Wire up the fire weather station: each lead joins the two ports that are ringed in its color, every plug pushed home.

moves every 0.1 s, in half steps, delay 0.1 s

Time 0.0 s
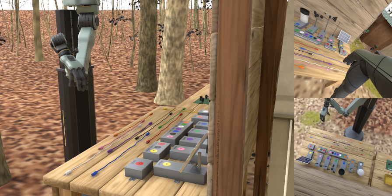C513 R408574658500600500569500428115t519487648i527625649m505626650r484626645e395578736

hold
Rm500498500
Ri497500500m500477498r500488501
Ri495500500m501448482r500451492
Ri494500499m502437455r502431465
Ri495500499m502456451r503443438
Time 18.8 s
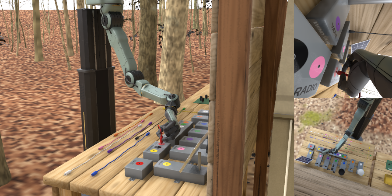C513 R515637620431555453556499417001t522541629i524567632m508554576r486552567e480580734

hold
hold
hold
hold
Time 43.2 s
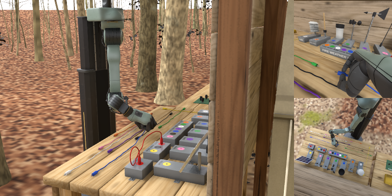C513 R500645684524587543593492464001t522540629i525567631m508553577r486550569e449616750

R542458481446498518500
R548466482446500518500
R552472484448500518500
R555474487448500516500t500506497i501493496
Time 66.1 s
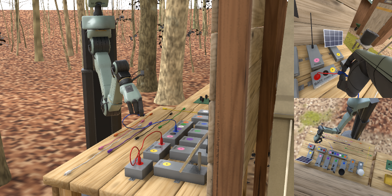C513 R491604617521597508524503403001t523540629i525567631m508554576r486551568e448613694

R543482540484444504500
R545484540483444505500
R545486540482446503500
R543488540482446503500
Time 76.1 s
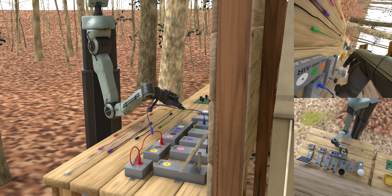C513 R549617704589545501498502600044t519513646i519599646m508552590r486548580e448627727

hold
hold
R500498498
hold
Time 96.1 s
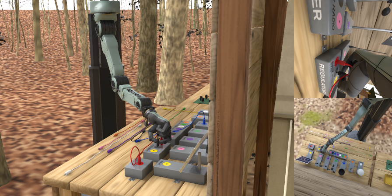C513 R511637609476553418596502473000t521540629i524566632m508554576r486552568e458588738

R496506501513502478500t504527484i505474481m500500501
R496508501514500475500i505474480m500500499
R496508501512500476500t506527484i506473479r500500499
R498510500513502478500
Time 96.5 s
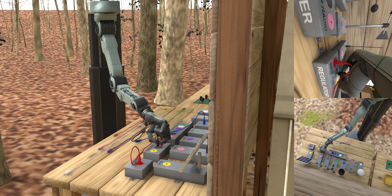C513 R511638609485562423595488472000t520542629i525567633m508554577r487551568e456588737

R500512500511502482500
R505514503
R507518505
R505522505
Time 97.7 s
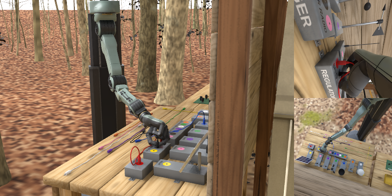C513 R511641609491567426593480470000t519542629i524567633m508554576r487551568e455587735

R502514502t507526485i506473480
R500504502502500500500t506518490i504482486m500500503r500499503
Rt504503498i501499494m500500507r500499506
R500502502t503503500i500501498m500497510r500500509
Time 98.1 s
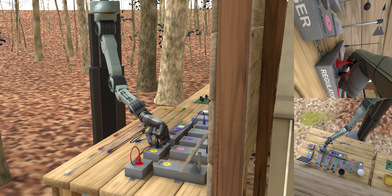C513 R511641609491567427593480470000t519542629i525567633m508553578r487550569e455588736

R504494512506500497500t503499501i499504499m499499509r500499507
R507484521512500496500t503495500i499507499m499500506r500499507
R511474533517500495500t502490500i498511499r500498504
R513464547521500495500t501486500i498510500r500499502
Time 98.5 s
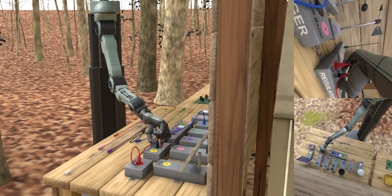C513 R512639613492572431593480469005t523539629i524574630m508552589r487549579e455589737

R515452560519500495500t501484500i499510500
R516446566517500495500t500484499i499509500
R509432547523496494500t498485502i498510504
R502418524534492495500t497484509i498507508
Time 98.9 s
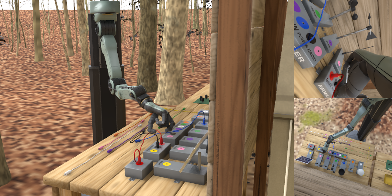C513 R515629626496582442592481466032t523519629i522587631m507552589r487548580e454593744

R493412519542490494500t497484515i498510514
R486412528545490493500t498495513i499505511
R481422547545490491500t498502507i500504506
R472438565547488491500t499508502i500501502
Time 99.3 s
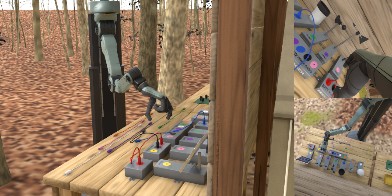C513 R514610633504595469594485468052t519504645i520598646m507552589r487548580e454587735

R464466579549488492500t499506500
R460490583551488492500t501505499i500500499
R458516583551488492500t502506494i500496493
R460534581551488490500t503510485i501493488
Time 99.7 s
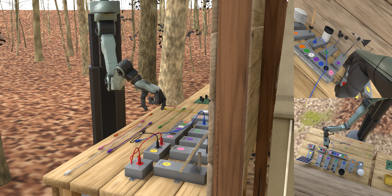C513 R507605653512599504595489472044t519513645i520599646m507552589r487548580e450585730

R462548579551488490500t502511485i502492486
R461560575551488492500t501510490i502491491
R464568568545488493500t501510496i502491496
R467576562539490492500
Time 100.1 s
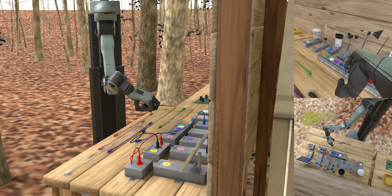C513 R499616672517590540597492477024t522527629i522587630m507552589r487548580e444588733

R470584557527494494500t500505500i500495500
R475586550512496498500t500501500i500496500
R482582539
R489568522t500501500
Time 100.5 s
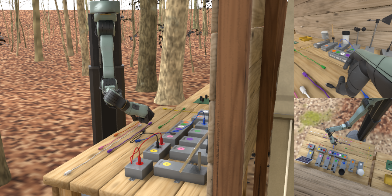C513 R493634684518581555598492480015t522532629i523580630m507552589r487548580e441592739

R495544509t500500499i500498500m500500499r500500499
R500518502t500499500i500499500m501500500
Rt500499500
R500498500t500501500m500500501
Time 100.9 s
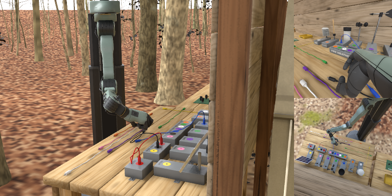C513 R493642686518581555598492480014t522532628i523579630m508552589r487548580e440594742

Rt500501500
hold
R500504502
R502514514
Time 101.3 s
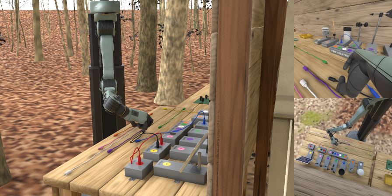C513 R493642686518582555598492480013t522533628i523579630m508552590r487548579e440594742

R505524530
R506534542
R507538545500498500500
R505534534
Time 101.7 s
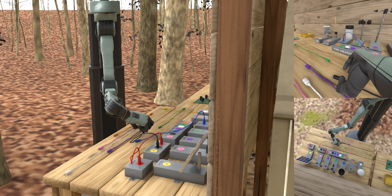C513 R494648693518582555598492480013t522533628i523579630m508552590r487548579e440596747

R503526518
R501520508
R501514504t500502500i500498500
R500510502t500505500i500495500
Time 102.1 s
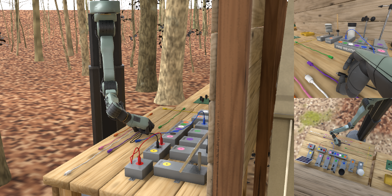C513 R494653697517581555598492481013t522533628i523579630m508552590r487548579e440598751

R500506502
Ri501495500
Rt500502500i501495500
Ri501495500
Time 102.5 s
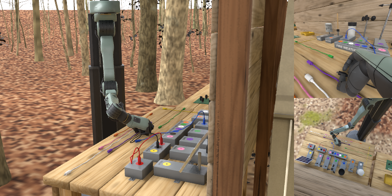C513 R494654698517582555598492481005t522538628i524573631m508552590r487548579e440598751

Rt500502500i500495500
Rt500503500i500495500
Rt500504500i500495500
Rt500501500i500499500
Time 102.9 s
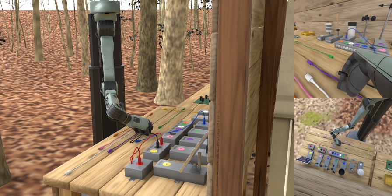C513 R494654698517582555598492481001t522540629i524567631m508552590r487548579e440598751

R500498500t500504498i501496497m500500498r500500499
R500494500t501507496i502492495m500500496r500500496
R500486500t501509495i502491494
R500474500t501508496i501492495m500500496r500500496
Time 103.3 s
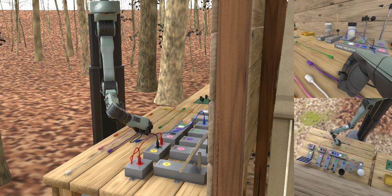C513 R494654697517582555598492481000t522540629i525567631m508552588r487548578e440598751

R500468500t501506498i501494497m500500496r500500497
R500478500t500505499i501495498m500500496r500500497
Rt500505498m500500496r500501497
Rm500500496r500501497
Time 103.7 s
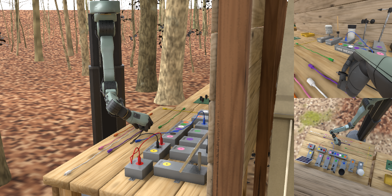C513 R494648697517582555598492481000t522541629i525567631m508552582r487548573e440599752

Rm500500496r500501497
R500494500m500501497r500501497
R502474498
R507448495
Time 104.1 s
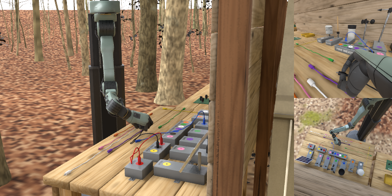C513 R494647697517582555598492481000t522541629i525567632m508553577r487550569e440599752

R515424490498500500500i501494497m500501499r500502499
R522410484492500503500t501505498
R527408482479502505500t501506497i501493496
R532412483465504508500t501508497i501492495
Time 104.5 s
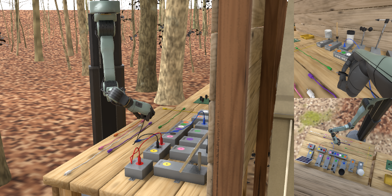C513 R498630694516585550598493481001t522541629i525567632m508554576r487552567e441598750

R538416482457504511500t501509496i502491495
R545414477449504512500i502490494
R554420469447504512500t501510495
R561430464447504512500t501509496
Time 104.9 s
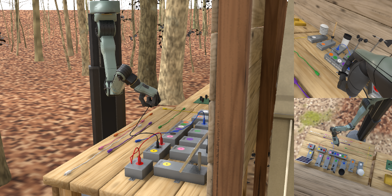C513 R507611688509598517598495480001t522541629i525567631m508554576r487552567e446598751

R568446457445504513500t501506497i502493496
R576462452443506513500
R577496452445506513500t501508496i502492495
R576528452445504513500i501491495
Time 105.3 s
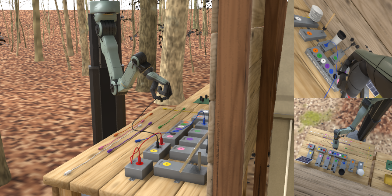C513 R522601676498597476597497477001t522541629i525567631m508554576r487552567e455596751

R563556460445504513500t501509496i501490494
R548574470447504512500t501510496
R533584481451504512500
R524590488453504509500
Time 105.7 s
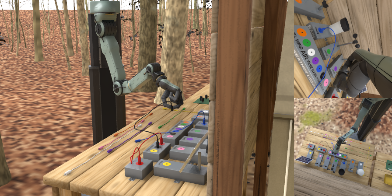C513 R534612666486580442597499475001t522541629i525567631m508554576r487552567e459598760

R517592493453504509500
R508582499459502510500
R502566502469500507500
R497542496
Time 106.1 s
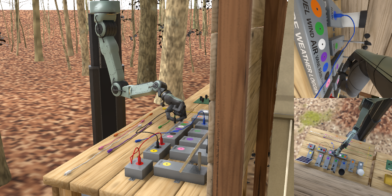C513 R537628663478557421596498472001t522541629i525567631m508554576r487552567e456602770

R492522489496498501500
R489508481
R489506479t501507497i501492496
R489502479t501505498i501495497
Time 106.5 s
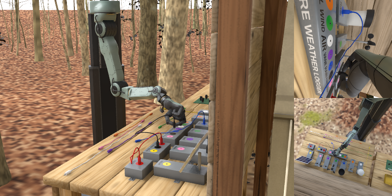C513 R536632660479554418596497473001t522541629i525567631m508554576r487552567e454602771

R491502483
R494510489
R495516493
R497512496
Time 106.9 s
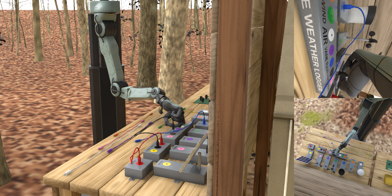C513 R534634657479554419596497473001t523541629i525567631m508554576r487552567e455602769

hold
hold
hold
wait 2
R500504500496502503500
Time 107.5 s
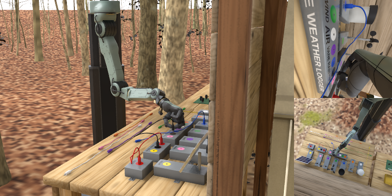C513 R534635657479554418596497473001t523541629i525567631m508554576r487552567e455602769

R500510498493502505500
R500512498495500505500
R500508498
R500508500
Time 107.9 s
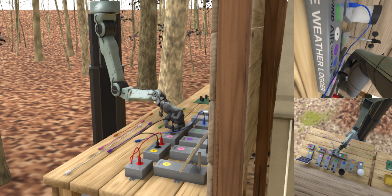C513 R534636656477550417596499472001t523541629i525567631m508554576r487552567e455602769

R500508500
hold
hold
hold
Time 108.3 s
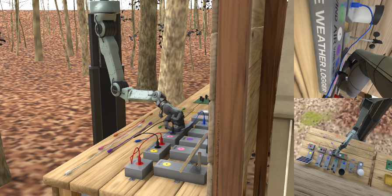C513 R534638656477550417596499472001t523541629i525567631m508554576r487552567e455602769

hold
hold
R500502500510500486500t501506497i501494496m500500501r500499501
R498504498518502473500t501510495i502490494
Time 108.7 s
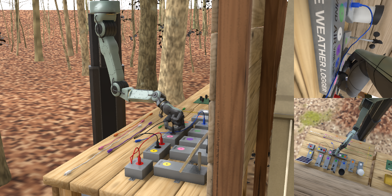C513 R534638656477550417596499472001t523541629i525567631m508554576r487552567e455602769

R495504497521502468500t501513494i502488493
R498506498520500471500t502514493i502487492
R500508500511500482500t503517492i503484490m500500499r500501499
R502510500505500493500t504519490i504482488
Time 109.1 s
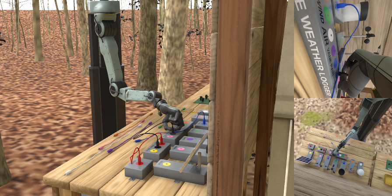C513 R533638656488565425594483470001t521540629i524567632m508554577r487551568e452602769

R504516501t505521489i505480486
R504518501t505523487i505478484
R502520502t506526485i506476482
R502522502
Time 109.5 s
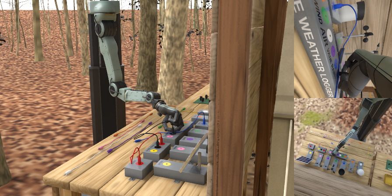C513 R533640656491567426593480470001t520541628i524567631m508554576r487552567e452602769

R502528502
R502532502
hold
R503522504
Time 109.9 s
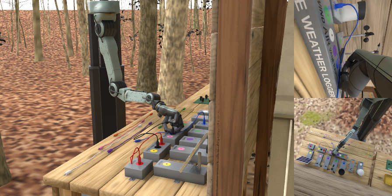C513 R533641656491567426593480470000t518541628i524567632m508554576r487552567e452602769

hold
hold
R500512502500500502500t504513494i503487492
R500502502t500501500i500499500
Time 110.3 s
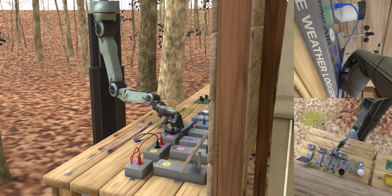C513 R533641656491567426593480470000t518541628i525567632m508554576r487552567e452602769

R500502502500500500500t499499500i499500500
R500500502
R499492508506500499500
R503484520512500496500t501500500i500500499
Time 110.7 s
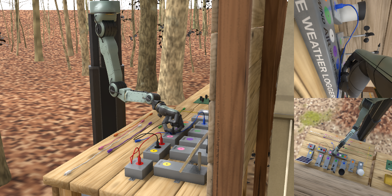C513 R534641656491567426593480470002t517540629i524568632m508554576r487552567e452602769

R509472533517500495500t501496500i500504499
R514464548521500495500t502493500i499510499m500499505r500498504
R518454562519500495500t503490500i499512499m500500507r500497507
R516446566514502496500t503490500i499511499m500500507r500497508
